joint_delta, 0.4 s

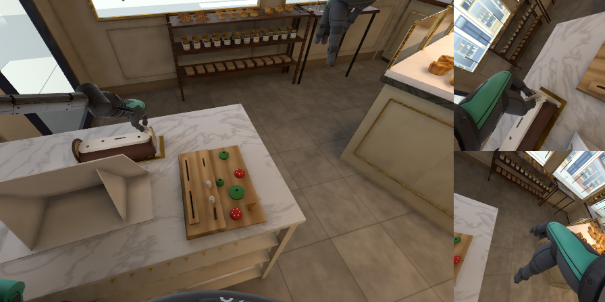R joints 94 38 -71 85 -116 85 -136, 589 -154 441, 0 0 -100, 100 0 0, 96, tips 15 -12 123, 21 106 124, 4 106 125, -13 107 122, -28 104 102. L joints 94 59 -121 83 65 -26 36, 585 363 157, 9 7 -99, -99 13 -8, 0, tips 15 -39 124, 17 -53 125, 6 -45 63, -10 -43 56, -22 -42 50. Torso joints 427. Base. Camera 81 10 626, 67 8 -74, 12 -99 0

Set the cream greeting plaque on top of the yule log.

R499501499501499499500500 L484496505435410437680500t501488496i501512496m500500500r500500500l501500500 T501 B500500500
